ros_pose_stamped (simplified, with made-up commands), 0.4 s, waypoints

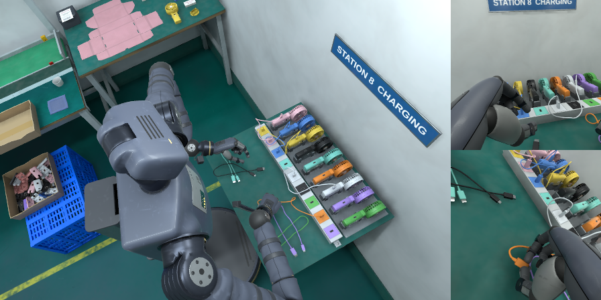R 319 12 28, -8 2 -100, 69 72 -4, 0, tips 18 34 107, 19 55 107, 7 45 64, -10 41 57, -21 41 52. L 294 204 143, 56 -48 -68, -83 -30 -46, 7, tips 15 -31 124, 16 -62 125, 6 -43 74, -10 -40 66, -21 -39 59. Base. Camera 234 -307 1224, -1 47 -88, 96 -25 -14
right_pose: {position: {x: 0.3191, y: 0.0124, z: 0.0281}, orientation: {x: -0.372, y: -0.927, z: 0.006, w: 0.043}}
right_gripper: {position: 0.0002}
right_thumb: {thumb_x: 0.0180, thumb_y: 0.0344, thumb_z: 0.1069}
right_index: {index_x: 0.0189, index_y: 0.0547, index_z: 0.1069}
right_middle: {middle_x: 0.0065, middle_y: 0.0445, middle_z: 0.0635}
right_ring: {ring_x: -0.0102, ring_y: 0.0415, ring_z: 0.0568}
right_little: {little_x: -0.0215, little_y: 0.0407, little_z: 0.0518}
left_pose: {position: {x: 0.2939, y: 0.2037, z: 0.1428}, orientation: {x: 0.701, y: -0.589, z: 0.401, w: 0.006}}
left_gripper: {position: 0.0073}
left_thumb: {thumb_x: 0.0149, thumb_y: -0.0305, thumb_z: 0.1243}
left_index: {index_x: 0.0156, index_y: -0.0622, index_z: 0.1251}
left_middle: {middle_x: 0.0062, middle_y: -0.0435, middle_z: 0.0742}
left_ring: {ring_x: -0.0098, ring_y: -0.0400, ring_z: 0.0658}
left_little: {little_x: -0.0215, little_y: -0.0392, little_z: 0.0593}
base: {forward: 0.0000, left: 0.0000, turn_left: 0.000}

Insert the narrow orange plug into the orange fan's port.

right_pose: {position: {x: 0.3205, y: 0.0101, z: 0.0473}, orientation: {x: -0.341, y: -0.926, z: 0.012, w: 0.163}}
right_gripper: {position: 0.0005}
right_thumb: {thumb_x: 0.0200, thumb_y: 0.0504, thumb_z: 0.0969}
right_index: {index_x: 0.0217, index_y: 0.0424, index_z: 0.0993}
right_middle: {middle_x: 0.0065, middle_y: 0.0452, middle_z: 0.0629}
right_ring: {ring_x: -0.0104, ring_y: 0.0415, ring_z: 0.0567}
right_little: {little_x: -0.0212, little_y: 0.0411, little_z: 0.0515}
left_pose: {position: {x: 0.2897, y: 0.1756, z: 0.1446}, orientation: {x: 0.642, y: -0.622, z: 0.428, w: -0.132}}
left_gripper: {position: 0.0076}
left_thumb: {thumb_x: 0.0149, thumb_y: -0.0304, thumb_z: 0.1244}
left_index: {index_x: 0.0155, index_y: -0.0627, index_z: 0.1251}
left_middle: {middle_x: 0.0061, middle_y: -0.0434, middle_z: 0.0738}
left_ring: {ring_x: -0.0099, ring_y: -0.0401, ring_z: 0.0654}
left_little: {little_x: -0.0210, little_y: -0.0393, little_z: 0.0590}
